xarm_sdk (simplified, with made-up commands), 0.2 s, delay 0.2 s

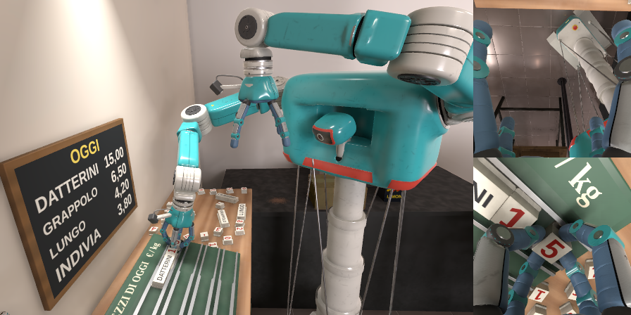R 516 -281 81, 18 -18 -97, -72 -69 0, 22, tips 0 -18 122, 18 0 123, 0 17 123, -18 0 123. L 418 -25 431, 0 0 -100, 0 -100 0, 126, tips 0 73 123, 73 0 123, 0 -73 123, -73 0 123. Base. Camera 846 372 573, -64 -71 -31, -73 68 -4
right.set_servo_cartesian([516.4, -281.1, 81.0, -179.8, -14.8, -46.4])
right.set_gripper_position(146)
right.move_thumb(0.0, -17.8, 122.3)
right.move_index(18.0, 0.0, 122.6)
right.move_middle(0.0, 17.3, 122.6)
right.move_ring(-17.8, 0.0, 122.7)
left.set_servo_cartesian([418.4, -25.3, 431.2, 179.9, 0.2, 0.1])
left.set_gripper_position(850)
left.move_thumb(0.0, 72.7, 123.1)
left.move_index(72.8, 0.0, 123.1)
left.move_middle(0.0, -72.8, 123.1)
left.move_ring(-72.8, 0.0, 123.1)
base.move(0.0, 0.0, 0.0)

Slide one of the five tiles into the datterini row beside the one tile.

right.set_servo_cartesian([513.9, -283.6, 80.5, -179.8, -14.9, -46.5])
right.set_gripper_position(131)
right.move_thumb(0.0, -18.3, 122.3)
right.move_index(18.5, 0.0, 122.6)
right.move_middle(0.0, 17.3, 122.7)
left.set_servo_cartesian([418.1, -25.3, 431.4, 179.9, 0.1, 0.1])
